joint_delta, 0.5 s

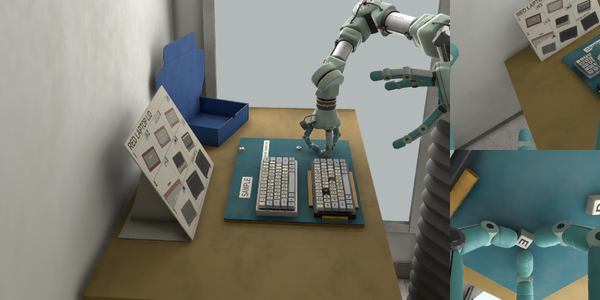R joints 60 96 -92 124 -127 72 -60, 253 -483 18, 0 0 -100, -31 -95 0, 20, tips 0 -18 132, 16 9 132, -16 9 133. L joints 95 47 -71 138 -147 71 -46, 483 40 402, 68 -63 -37, -67 -74 5, 142, tips 0 82 147, 71 -41 147, -71 -41 147. Torso joints 386. Camera 1205 839 802, -38 -82 -43, -90 43 -2

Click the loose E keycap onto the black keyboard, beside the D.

R498498497498498494508480t500503499i495498498m505497498
